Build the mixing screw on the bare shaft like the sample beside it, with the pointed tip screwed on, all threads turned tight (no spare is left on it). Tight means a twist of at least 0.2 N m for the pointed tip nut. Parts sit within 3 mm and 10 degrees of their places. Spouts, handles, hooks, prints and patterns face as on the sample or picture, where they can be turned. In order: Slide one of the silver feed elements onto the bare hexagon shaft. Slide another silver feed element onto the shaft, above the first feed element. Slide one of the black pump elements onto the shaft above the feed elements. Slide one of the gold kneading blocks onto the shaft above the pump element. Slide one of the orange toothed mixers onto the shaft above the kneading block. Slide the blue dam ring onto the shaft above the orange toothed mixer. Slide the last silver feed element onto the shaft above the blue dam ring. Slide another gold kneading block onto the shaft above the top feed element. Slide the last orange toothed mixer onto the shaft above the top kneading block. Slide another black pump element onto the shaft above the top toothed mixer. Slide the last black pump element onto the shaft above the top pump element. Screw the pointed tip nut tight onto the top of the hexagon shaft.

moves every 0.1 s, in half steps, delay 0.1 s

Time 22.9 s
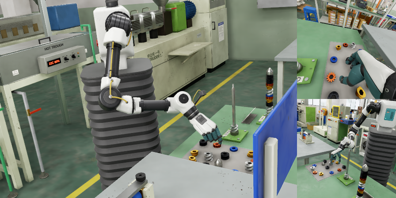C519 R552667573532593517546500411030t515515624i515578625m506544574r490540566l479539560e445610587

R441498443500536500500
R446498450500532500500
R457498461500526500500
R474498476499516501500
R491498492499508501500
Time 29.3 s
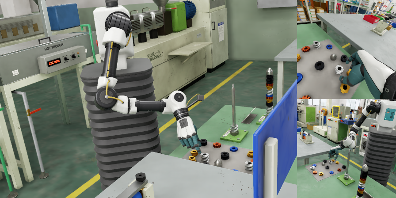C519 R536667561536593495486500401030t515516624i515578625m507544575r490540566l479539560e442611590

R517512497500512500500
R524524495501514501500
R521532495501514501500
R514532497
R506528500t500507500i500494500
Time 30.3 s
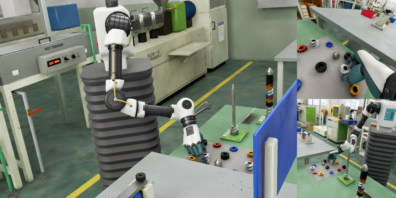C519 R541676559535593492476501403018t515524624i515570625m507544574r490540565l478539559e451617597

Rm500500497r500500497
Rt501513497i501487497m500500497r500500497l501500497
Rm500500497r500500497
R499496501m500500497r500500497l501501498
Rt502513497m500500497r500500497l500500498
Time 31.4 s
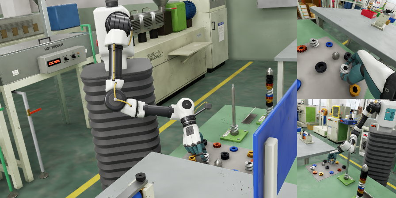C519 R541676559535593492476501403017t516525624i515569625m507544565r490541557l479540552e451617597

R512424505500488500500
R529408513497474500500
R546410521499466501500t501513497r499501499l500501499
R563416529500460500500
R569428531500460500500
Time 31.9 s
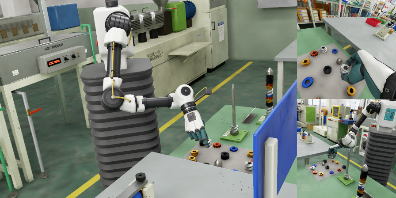C519 R547656562536593498494500400017t515525624i514569625m507545563r490542556l478541551e451611586

R571430535500458500500
R565432538500460500500
R558430540500460500500
R553430543500460500500
R547430546501458499500
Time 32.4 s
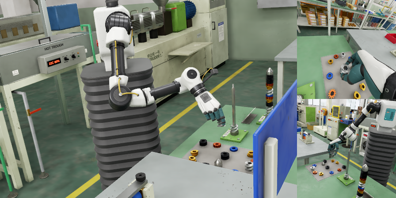C519 R563641571534593510527500404017t515525624i514569625m507545563r490542556l478542551e459610583

R542430549501458499500
R536430552500460500500
R531432555500460500500
R523432557500460500500
R518432557500458500500
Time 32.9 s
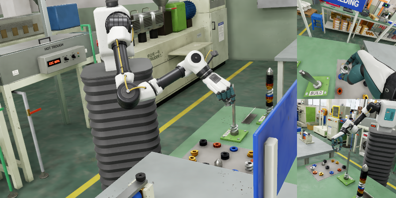C519 R573622585528593523562500422017t515525624i514569625m507545563r490542556l478542551e470606578

R514432559501458499500
R518440566501460499500
R531454575500462500500
R541470576500466500500
R544488568500474500500
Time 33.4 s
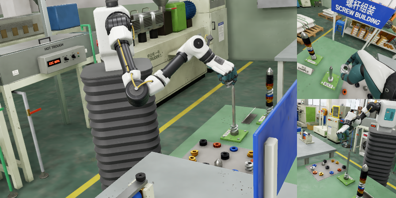C519 R577609599520593530584500446017t515525624i514569625m507545563r490542556l478542551e480607582

R532498545500484500500
R515500522
hold
hold
hold
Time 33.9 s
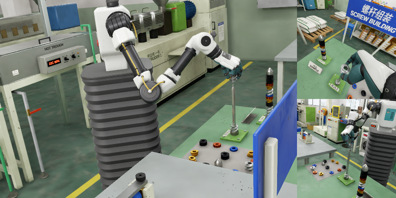C519 R584608609515593533591500457017t515525624i514569625m507545563r490542556l478542551e491612597

hold
hold
R499496504
hold
hold
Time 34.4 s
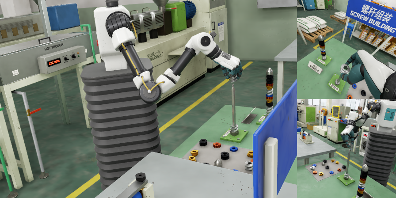C519 R584608609515593533590500457017t515525624i514569625m507545563r490542556l478542551e491612597

R499510501500496500500
R499524501500492500500
R499538501
R499544501
R499560501
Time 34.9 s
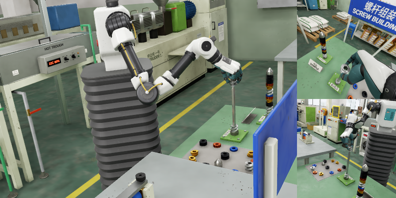C519 R584615609514593534592501461017t515525624i514569625m507545563r490542556l478542551e486614597

R499576501
R500588503
R500596503
R499600501
R499598501
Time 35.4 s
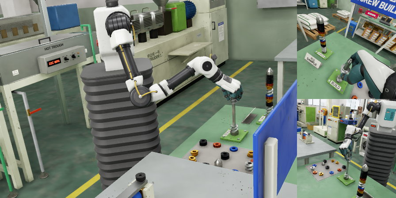C519 R584639609514593534592501461017t515525624i515569625m507545563r490542556l478542551e478619603

R500598503
R499592504t500510497i502491498r500501500
R499574501t500503499i501497499
R499552501t500499500i500501500r500499500
R499526501t501497500i500503500r500499500
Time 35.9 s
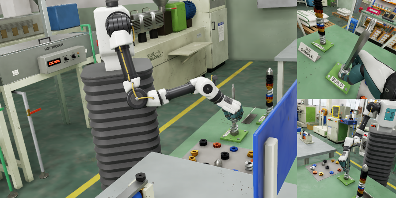C519 R584659609514593534592501461018t514525624i515570625m507545563r490543556l478542551e474621608

Rt501495500i500505500
Rt501491500i500508500m500499505r500499504l500499503
Rt500493500i500505500m500499506
Rm500500506r500499507l501498506
Rt500499500m499500506l501499503
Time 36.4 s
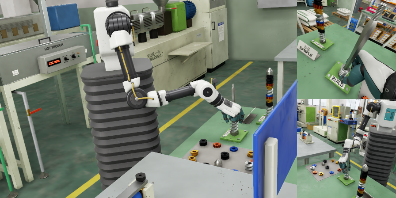C519 R584662609514593534592500461030t515516624i515577625m507544568r490541559l478541553e474621609

Rm499500505r500500504
Rm500499504l500500502
Rr500500502
Rm500500501r500500502
Rl500500502
R500498500
R495494487l501500501
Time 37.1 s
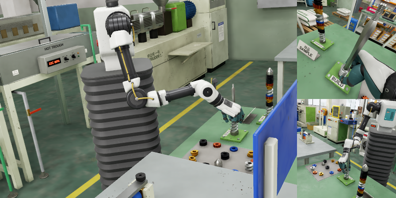C519 R584662609514593534592500460030t515516624i515577625m506544574r490540566l478540558e474621609

R484490464
R472488442500506500500
R466492433500520500500
R464498439500532500500
R467504450499538499500
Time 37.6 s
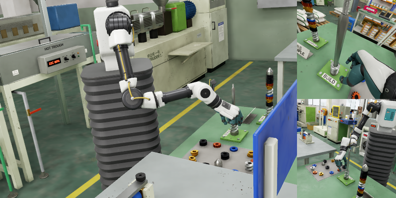C519 R578661596517593532588501452030t515516624i515577625m506544574r490540566l479540559e467618597

R470506459499538499500
R473506461500540500500
R474506460500540500500
R473508459500542500500
R472510460500540500500
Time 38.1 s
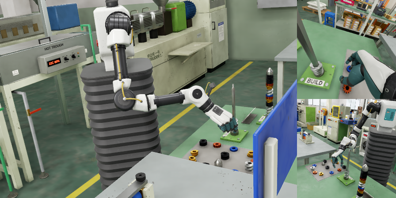C519 R571663585528593524566500425030t515516624i515577625m506544574r490540566l479540559e460617596

R473508461500540500500
R473506461500540500500
R473506461500540500500
R473508461499540501500
R474508460497540500500
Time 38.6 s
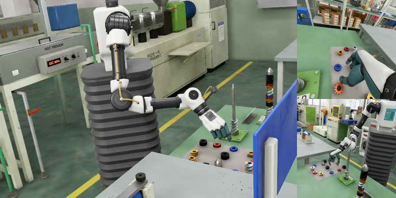C519 R564665574535593513535500406030t515516624i515577625m506544574r490540566l479540559e458617596

R476506461499540499500
R474506460500540500500
R477506466500536500500
R483504474499528501500
R489502485499518501500
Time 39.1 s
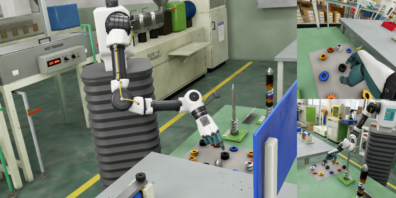C519 R558667564537593502504500400030t515516624i515577625m506544574r490540566l479540559e459617596

R494498495500508500500
hold
R500498503500500500500
R501498501
hold
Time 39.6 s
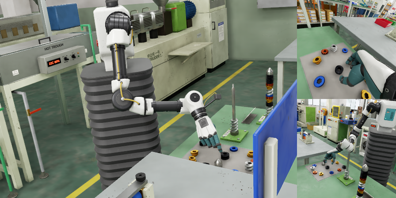C519 R557668561537593498496500400030t515516624i515577625m506544574r490540566l479540559e459617596

hold
R515514498
R528530493
R527542495
R514540499t500506500i500495500
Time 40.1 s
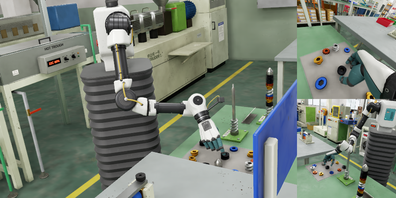C519 R560672560537593499496500400030t515516624i515577625m506544574r490540566l479540559e463618598

R506524503t500512500i500489500
R504506501i500489500
Rt500503500i501497500
Rt500507498i501493498m500500497r500500498l500500498
Rt501512497i502488497r500500497
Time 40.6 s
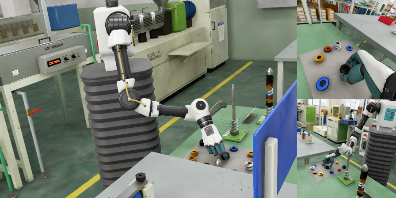C519 R562677560537593498496500400019t515524624i515570625m506544574r490540566l479540559e466619600

Rm500500497l501500497
R499492501t501513497i501487497m500500497r500500497
R499466501500498500500m500500497r500500497l501501498
R500434503500494500500m500500497l500500498
R508408512500482500500m500500497r500500497l500500498
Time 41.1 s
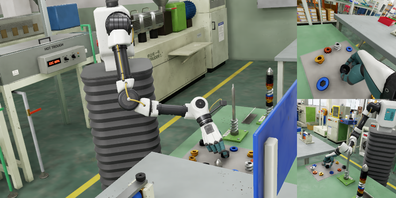C519 R562671560537593499498500400016t515525624i515569625m506544568r490540561l479540555e465618598

R512400525500468500500
R516404536500462500500m500500497r500501497l500501498
R519414542500460500500
R522422544500460500500m500500497r500501498l500501498
R525420547500458500500
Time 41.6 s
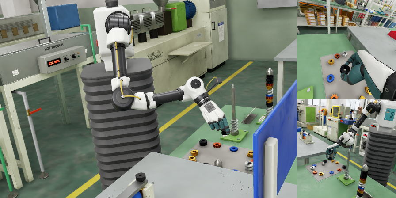C519 R566648569536593511529500404017t515525624i515569625m506544564r490541558l479541552e461612587

R523422549500458500500m500501498r500501498l500501499
R522420547500458500500
R522422547500458500500
R523422546500458500500r499502499
R523422546500460500500
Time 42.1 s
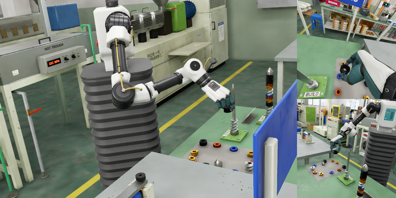C519 R571631580530593522559500420017t515525624i515569625m506545562r490542556l478542551e463605577

R523420549500460500500
R525422550500460500500
R528426556500460500500
R534442567500462500500
R539462579503468500500
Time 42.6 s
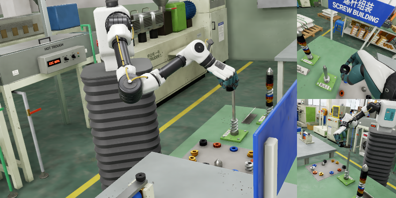C519 R577612593520593530584499446017t515525624i515569625m506545562r490543556l478542551e472596569

R536482579503476500500
R530494571500484500500
R519500547500492500500
R508500521500496500500
hold
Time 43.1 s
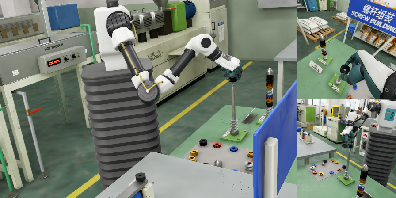C519 R584609609515593535592500460017t515525624i515569625m506545562r490543556l478542551e489612594

hold
hold
hold
hold
hold
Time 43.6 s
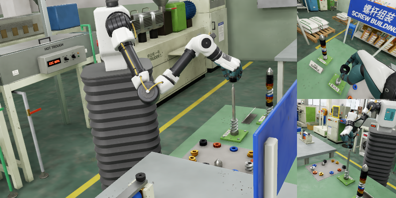C519 R584609609515593534592500461017t515525624i515569625m506545562r490543556l478542551e489612594

hold
R497508503499496499500
R496522502500490500500
R497538503
R499546501500496500500
